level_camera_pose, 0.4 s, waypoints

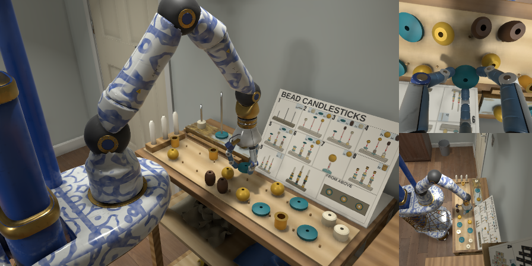R 130 611 906, 1 100 0, -31 0 95, 47, tips 0 -31 146, 27 16 146, -28 16 146. Base. Camera 688, -2 47 88, 100 4 0
R532653476501600500469500595047t500500500i500500500m500500500 B500500500

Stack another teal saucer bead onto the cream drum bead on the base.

R510639504500600500463500593033t500508497i490494497m511494496
